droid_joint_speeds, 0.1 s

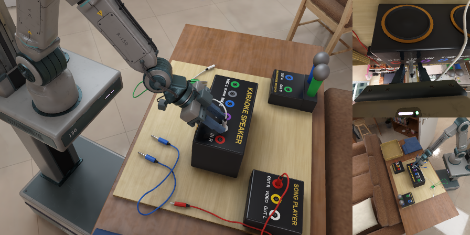R joints 5 18 11 125 -30 -13 19, 614 85 162, 73 23 -64, -30 96 0, 34. Torso joints 499. Base. Camera 769 -446 845, -31 55 -77, 87 49 0

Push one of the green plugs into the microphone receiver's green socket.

[0.50, -0.38, 0.48, 0.16, -0.43, 0.21, 0.39, 0.60, 0.001, 0.000, 0.000, 0.00]
